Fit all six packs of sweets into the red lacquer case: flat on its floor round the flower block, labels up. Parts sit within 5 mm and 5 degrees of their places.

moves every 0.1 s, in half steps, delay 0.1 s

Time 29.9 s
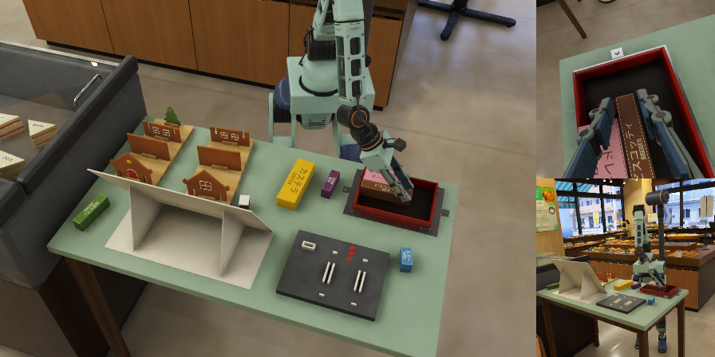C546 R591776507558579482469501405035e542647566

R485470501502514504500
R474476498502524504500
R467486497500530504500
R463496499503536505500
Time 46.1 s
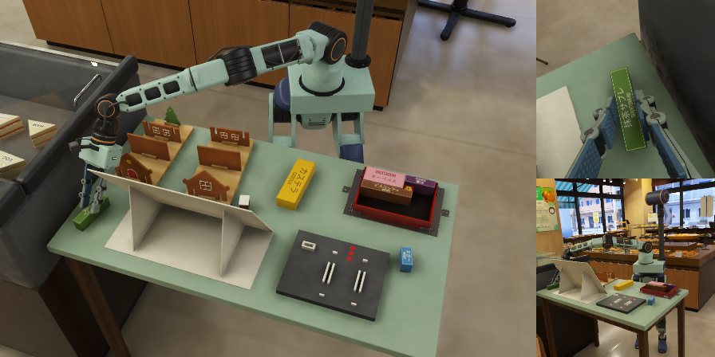C546 R372778496472583451413499549026e476704550

hold
hold
R501476502
R503450505
R507418514
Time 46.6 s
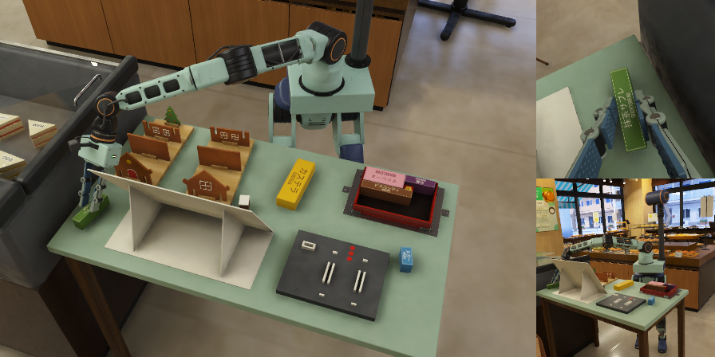C546 R372775496472583451413499549026e476703550

R515398524
R527388535502498499500
R540392542
R554402544
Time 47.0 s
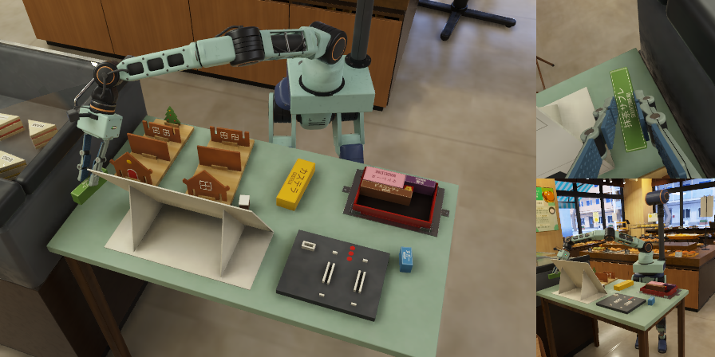C546 R376752502472583451413499549026e481689551

R569410545501498497500
R584422544502496499500
R593438539502496499500
R608450534e599426516
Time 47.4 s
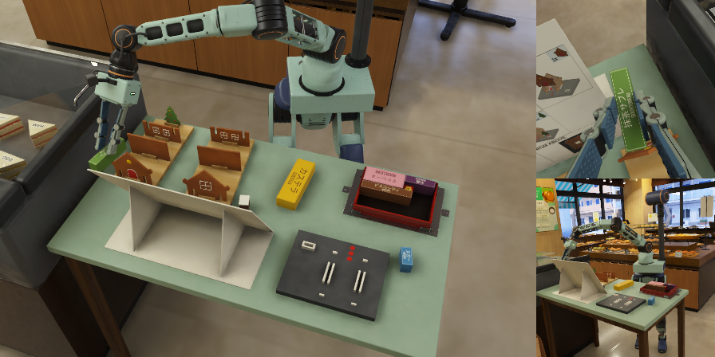C546 R393734512473582450412499547026e497670553

R615462530504496498500e604434522
R618476522e603438532
R620484518501496497500e602442544
R620490514
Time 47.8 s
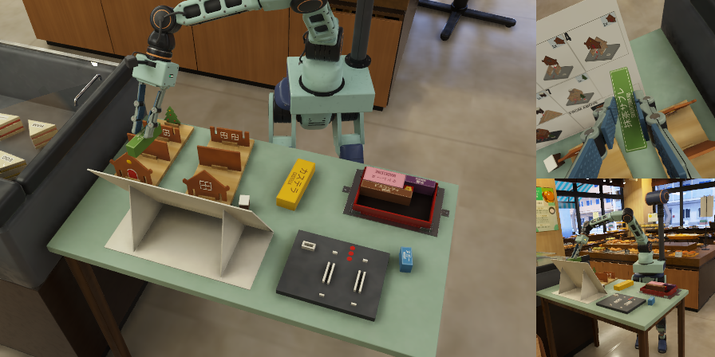C546 R418727517474582450411499545026e520654558

R620496509
R614502506502496499500e580458575
R603506503e570472565
R600508502e584496526
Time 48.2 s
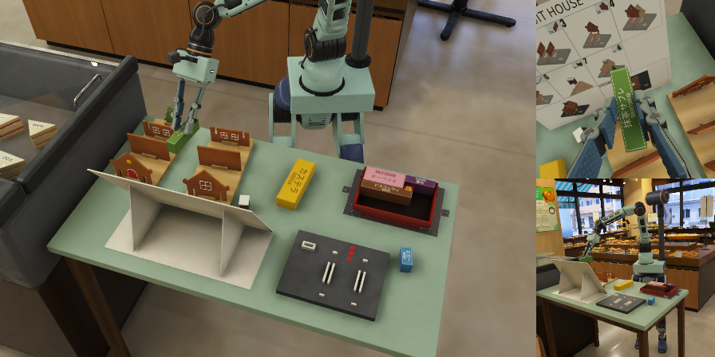C546 R444726519475582449410499544026e541643573

R607510498502498499500e602516501
R616512493502496499500e610524503
R623514494502496499500e617534509
R621516493502496499500
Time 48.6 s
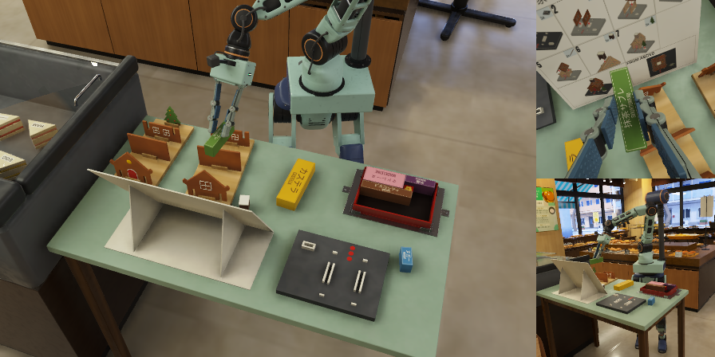C546 R468729518476583449409499542026e563645578

R621520491
R625522489499496498500
R621520489
R621522486502496499500
